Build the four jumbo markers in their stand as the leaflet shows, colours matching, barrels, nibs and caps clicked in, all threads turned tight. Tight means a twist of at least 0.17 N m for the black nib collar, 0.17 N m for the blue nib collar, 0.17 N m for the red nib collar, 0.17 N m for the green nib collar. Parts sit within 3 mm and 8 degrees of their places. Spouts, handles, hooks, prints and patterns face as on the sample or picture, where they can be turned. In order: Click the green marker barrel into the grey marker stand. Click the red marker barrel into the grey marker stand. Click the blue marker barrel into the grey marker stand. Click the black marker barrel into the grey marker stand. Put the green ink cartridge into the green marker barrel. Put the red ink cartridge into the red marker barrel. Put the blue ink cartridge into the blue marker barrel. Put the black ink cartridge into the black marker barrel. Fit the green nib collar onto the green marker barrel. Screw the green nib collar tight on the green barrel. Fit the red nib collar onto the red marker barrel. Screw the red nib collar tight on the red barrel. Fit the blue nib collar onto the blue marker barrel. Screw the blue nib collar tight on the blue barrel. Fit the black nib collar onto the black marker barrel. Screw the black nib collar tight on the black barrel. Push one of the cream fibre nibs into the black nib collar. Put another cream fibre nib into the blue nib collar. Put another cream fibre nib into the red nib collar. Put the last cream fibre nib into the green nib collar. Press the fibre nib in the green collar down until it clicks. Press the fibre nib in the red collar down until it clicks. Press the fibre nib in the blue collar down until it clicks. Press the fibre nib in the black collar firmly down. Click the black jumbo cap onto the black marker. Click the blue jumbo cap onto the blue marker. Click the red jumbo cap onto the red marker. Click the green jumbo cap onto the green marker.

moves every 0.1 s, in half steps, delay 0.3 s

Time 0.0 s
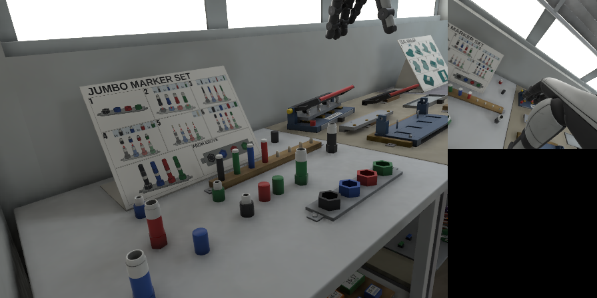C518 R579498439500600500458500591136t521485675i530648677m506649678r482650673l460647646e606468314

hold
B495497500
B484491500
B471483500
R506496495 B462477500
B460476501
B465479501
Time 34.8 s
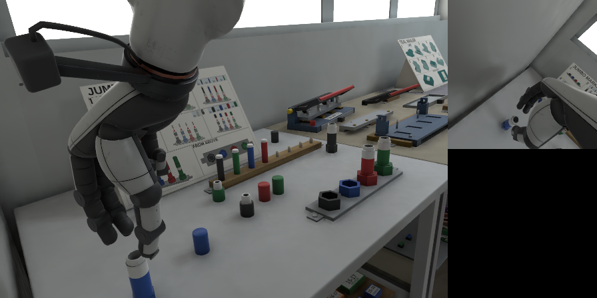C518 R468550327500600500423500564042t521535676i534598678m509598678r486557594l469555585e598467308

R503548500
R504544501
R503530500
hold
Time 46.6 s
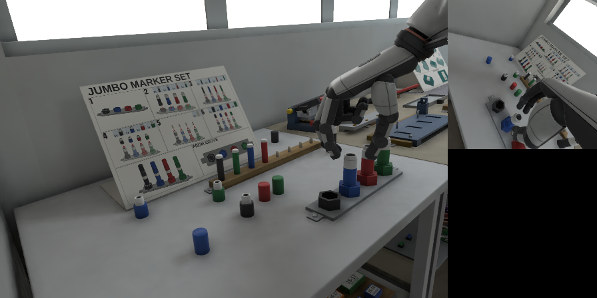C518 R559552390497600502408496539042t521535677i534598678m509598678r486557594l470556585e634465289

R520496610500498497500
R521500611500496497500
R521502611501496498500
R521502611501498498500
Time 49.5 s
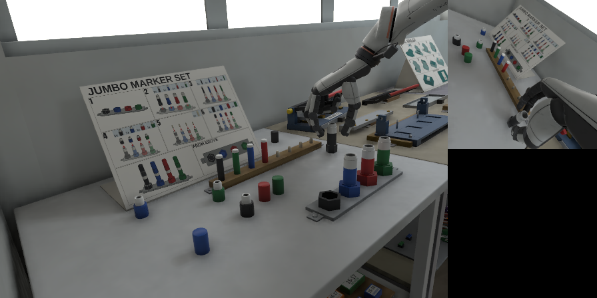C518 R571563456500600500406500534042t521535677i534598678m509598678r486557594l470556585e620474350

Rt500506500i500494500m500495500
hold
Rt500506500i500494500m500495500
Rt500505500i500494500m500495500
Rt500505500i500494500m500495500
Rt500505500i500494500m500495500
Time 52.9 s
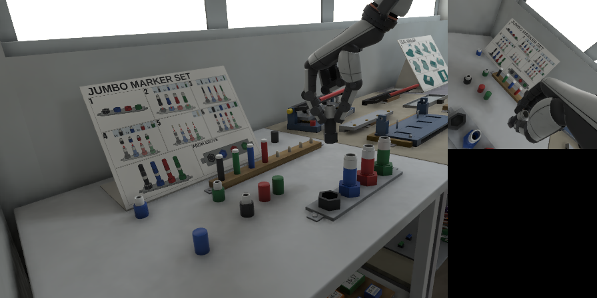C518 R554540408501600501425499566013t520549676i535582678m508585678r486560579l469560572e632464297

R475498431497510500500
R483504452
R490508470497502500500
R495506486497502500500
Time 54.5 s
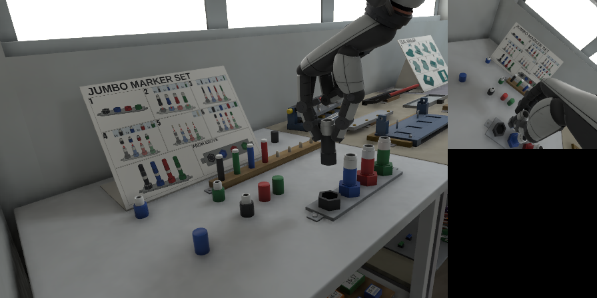C518 R544541382500600501435499576013t521549676i533583678m508585677r486561580l469560572e645467290

R502550487499506504500
R502562481501510506500
R502556484
R500540493500504503500
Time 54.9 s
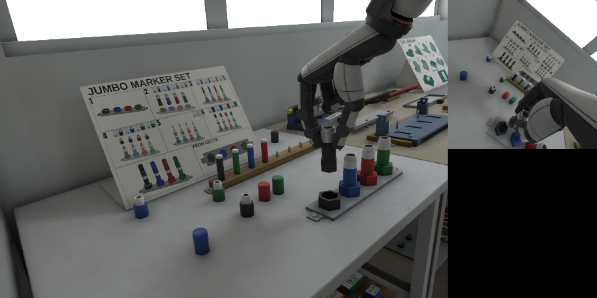C518 R544545381499600500436499577013t521549676i533583678m508585677r486561580l469560572e645467290

R501526498
R501520498500500500500
hold
hold
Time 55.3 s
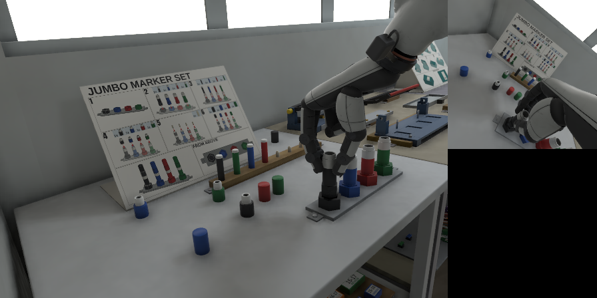C518 R544557379497600500440498580013t521549676i533583678m508585677r486561580l469560572e646467291

R502502501
hold
R502504501
R503510500
R503520500
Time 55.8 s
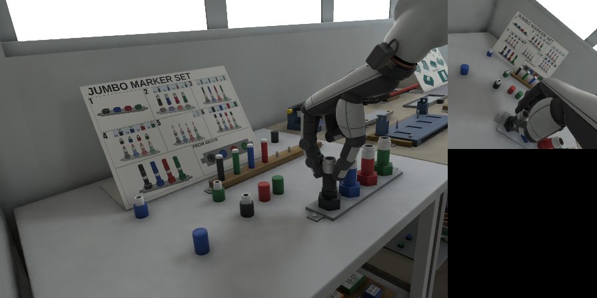C518 R544558379497600501440498580013t521549676i533583678m508585677r486561580l469560572e646467291

R503526500t505535486
R503526500
R504530498
R504536498
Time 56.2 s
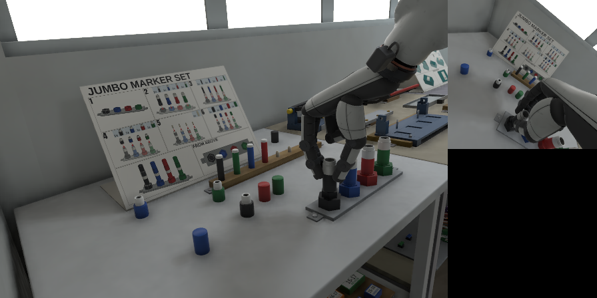C518 R544560379497600501440497580013t521549676i533583678m508585677r486561580l469560572e645466291

R504538498
R504540498
R504542498
hold
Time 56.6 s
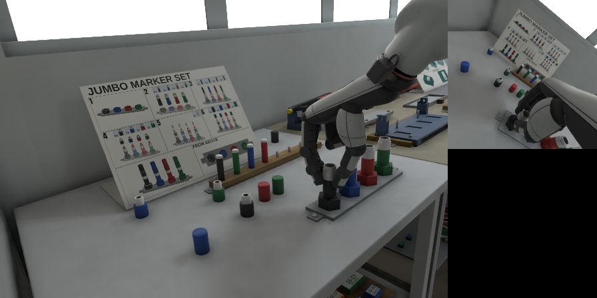C518 R544562379496600501440496580013t521549676i533582678m508585677r486561580l469560572e645466292

hold
R504528498
R503516500
R503508500
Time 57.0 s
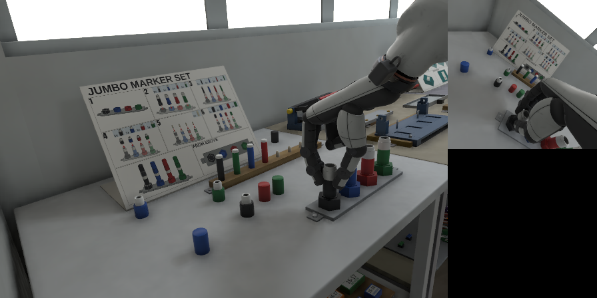C518 R544562379496600502440496580013t521549676i533582678m508584676r486561580l469560572e645466292

R502500501
hold
hold
Rt503527490i498487495m500487495
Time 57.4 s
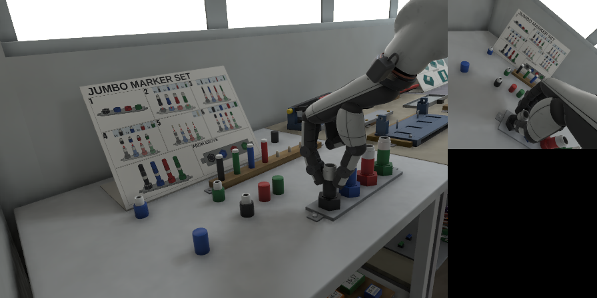C518 R544561379497600501440497580013t521549676i533582678m508585677r486561580l469560572e645467292

Rt501509497i499495498m500496498
Rt500499500i500501500m500501500
Rt500499500
Rt500499500i500502500m500501500
Rt500499500i499502500m500502500
Rt500495500i499507500m500506500r500499502l500499502
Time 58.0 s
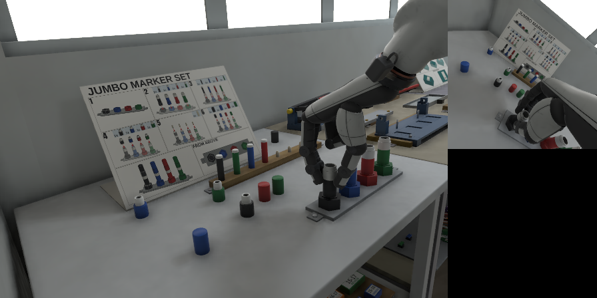C518 R544561379497600501440498580018t521546676i533584678m508587677r486561580l469560572e645466292

Rt501492500i500511500m501510500r500498506
Rt501494500m501507500r500498505l501497507
Rt500498500i501503500m501501501r500498509l502496506
Ri501499500l501498507
Rr500499506l501500505
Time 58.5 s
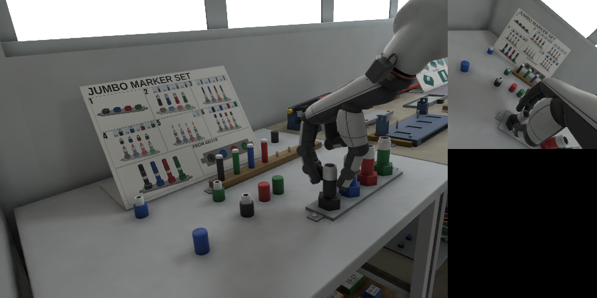C518 R544562379497600501440498580033t521540676i533593678m508595677r486559584l468558574e645466292

Rm500499500l500501504
Rr500500502l501500502
hold
R501496498t500501500i500499500m500499500
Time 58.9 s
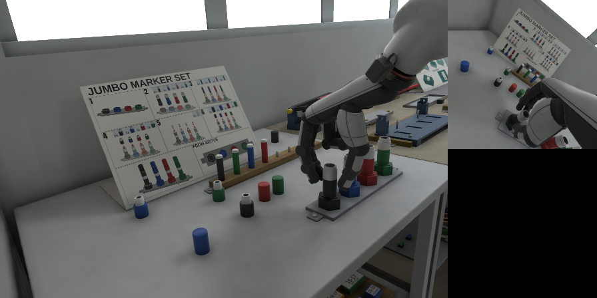C518 R544562379497600501440498580033t521539676i534594678m509594678r486557593l470556584e645466292

R501486498t501503500m500498500
R502474501t500501500m500499500
R502456501t500503499i500498499m500498499
R496444505t500499500i500499500m500501500
R476446525500498500500m500501500
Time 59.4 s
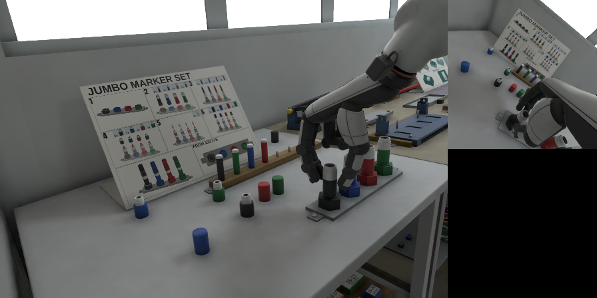C518 R544560379497600501440498580031t521540676i534593678m509593678r486557593l470556584e645466291

R453460549498496499500i500501501
R433480569500494497500
R421492581501492498500
R416500585500492500500
